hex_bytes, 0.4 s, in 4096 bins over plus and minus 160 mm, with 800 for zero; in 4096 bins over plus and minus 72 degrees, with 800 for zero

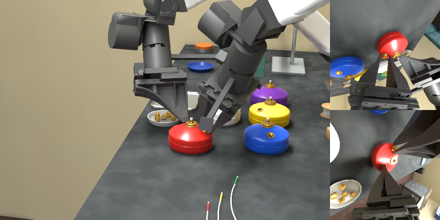R 43 405 984, 9 77 -63, 10 -64 -77, 0. L 84 403 938, -17 84 51, -81 -42 42, 21. Camera 454, 0 37 93, 100 -1 0

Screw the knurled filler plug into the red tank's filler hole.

800801801800800800FFF7E77DF7E75F7856328B92
